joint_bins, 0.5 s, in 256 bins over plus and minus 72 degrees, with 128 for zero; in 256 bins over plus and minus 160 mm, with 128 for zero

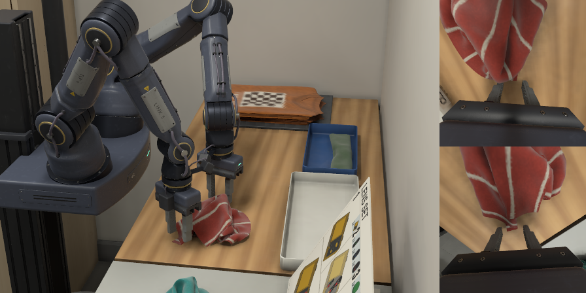R joints 12 32 0 128 -53 25 -17, 342 -260 29, 0 0 -100, 81 -58 0, 45. L joints -21 64 21 94 -50 49 -35, 406 -74 29, -1 0 -100, -94 34 1, 39. Torso joints 530. Base. Camera 703 -1640 893, -17 90 -41, 98 18 -1

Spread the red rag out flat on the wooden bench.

126 133 124 127 123 123 133 104 126 132 126 127 126 125 131 80 128 128 128 128
